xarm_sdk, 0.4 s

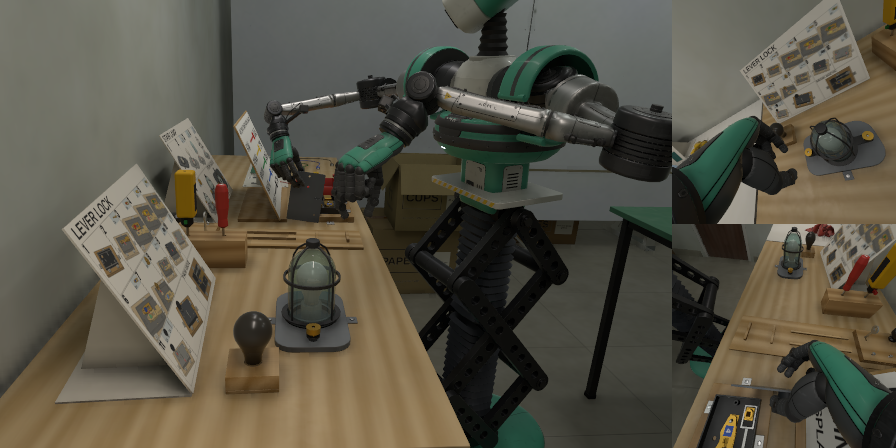R 344 -418 135, -51 4 -86, 48 84 -25, 35, tips 15 21 124, 23 72 126, 7 72 125, -10 40 67, -22 39 60. L 460 258 240, 0 0 -100, -100 0 0, 15, tips 15 -26 125, 15 -68 126, 6 -43 74, -10 -40 66, -21 -39 59. Base. Camera 807 1032 488, -35 -88 -31, -93 36 4
right.set_servo_cartesian([344.4, -418.3, 134.9, -164.0, -26.9, 142.8])
right.set_gripper_position(314)
right.move_thumb(14.8, 21.3, 124.1)
right.move_index(23.2, 71.9, 125.6)
right.move_middle(6.6, 71.6, 124.8)
right.move_ring(-10.4, 39.9, 66.8)
right.move_little(-21.7, 39.0, 59.6)
left.set_servo_cartesian([459.7, 258.0, 240.4, 179.8, 0.2, -90.1])
left.set_gripper_position(136)
left.move_thumb(14.9, -25.6, 124.8)
left.move_index(15.3, -68.4, 125.8)
left.move_middle(6.2, -43.5, 74.1)
left.move_ring(-9.8, -40.5, 66.0)
left.move_little(-21.1, -38.8, 59.5)
base.move(0.0, 0.0, 0.0)

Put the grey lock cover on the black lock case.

right.set_servo_cartesian([338.5, -415.4, 133.3, -174.1, -16.8, 156.6])
right.move_thumb(14.9, 21.5, 124.1)
right.move_index(23.4, 71.7, 125.6)
right.move_middle(6.6, 71.8, 124.9)
right.move_little(-21.2, 39.5, 58.8)
left.set_servo_cartesian([459.4, 258.0, 240.5, 179.8, 0.2, -90.1])
left.move_thumb(14.7, -25.7, 124.8)
left.move_index(14.8, -68.6, 125.7)
left.move_middle(6.2, -43.8, 74.4)
left.move_ring(-9.8, -40.6, 65.8)
left.move_little(-20.8, -39.6, 58.9)
